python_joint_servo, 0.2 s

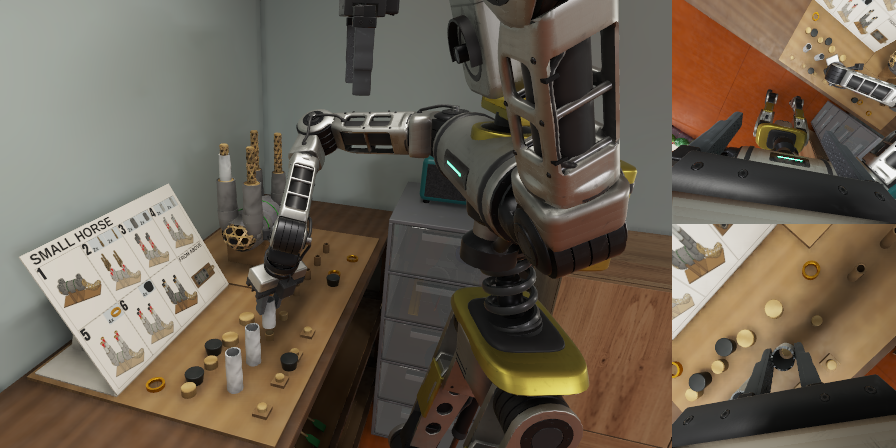R joints 86 31 -119 107 -120 78 139, 419 -175 86, 23 -30 -93, -79 -61 0, 29. L joints 154 22 -100 91 -30 104 -109, 274 56 582, 0 0 -100, 0 -100 0, 110. Torso joints 465. Base. Camera 333 674 648, -6 -92 -40, -100 5 3
right.servo_j([1.495, 0.534, -2.074, 1.872, -2.098, 1.361, 2.433])
right.gripper.move(0.029)
left.servo_j([2.696, 0.377, -1.751, 1.582, -0.521, 1.812, -1.899])
left.gripper.move(0.110)
torso.move(0.465)
base.move(0.000, 0.000, 0.000)

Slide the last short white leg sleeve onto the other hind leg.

right.servo_j([1.593, 0.613, -2.025, 1.957, -2.015, 1.425, 2.372])
right.gripper.move(0.026)
